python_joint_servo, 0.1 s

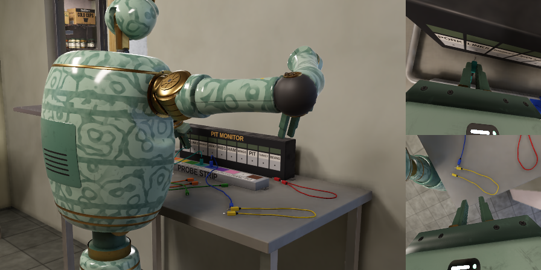R joints 140 87 -119 120 146 -108 -9, 371 -362 1086, 6 28 -96, 98 -21 0, 25. L joints 95 42 -113 61 99 -46 38, 685 373 900, 50 0 -87, -1 -100 0, 11. Torso joints 327. Base. Camera -727 -1080 1311, 71 68 -18, 69 -72 0
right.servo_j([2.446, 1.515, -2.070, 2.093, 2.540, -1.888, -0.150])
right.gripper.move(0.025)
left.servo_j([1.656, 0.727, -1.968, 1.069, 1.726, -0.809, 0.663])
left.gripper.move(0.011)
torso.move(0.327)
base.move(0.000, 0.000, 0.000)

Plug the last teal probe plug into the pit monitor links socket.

left.servo_j([1.621, 0.701, -1.957, 1.019, 1.732, -0.783, 0.629])
left.gripper.move(0.000)
